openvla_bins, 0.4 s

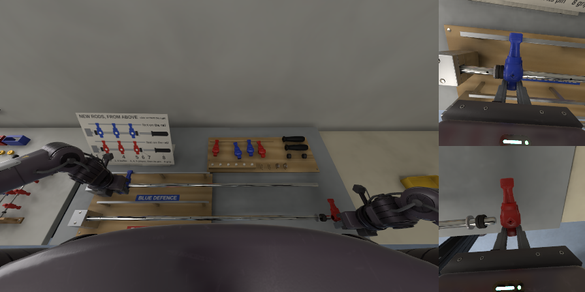R 456 297 562, 0 60 80, 100 -1 0, 19. L -406 191 633, 0 56 83, 100 0 0, 19. Base. Head 0 56. Camera 712, 0 -56 -83

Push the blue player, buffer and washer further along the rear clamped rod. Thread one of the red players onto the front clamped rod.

128 128 128 128 128 128 25 116 128 128 128 128 128 30 128 128 128 128 128
